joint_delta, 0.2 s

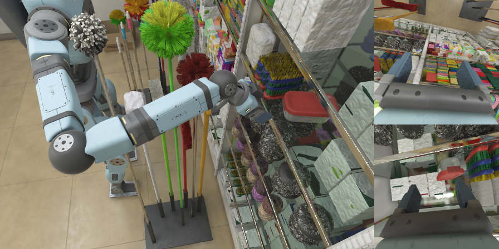R joints 73 78 -68 99 67 -51 27, 665 -575 1375, 74 -1 -67, 1 100 -1, 72. L joints 124 4 -88 77 122 -101 77, 505 -86 1627, 0 0 -100, 0 100 0, 94. Torso joints 562. Camera 366 -1038 1973, 10 59 -80, 99 -17 0

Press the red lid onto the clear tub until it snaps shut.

R500499500498500500499500 L499500500499500500499500
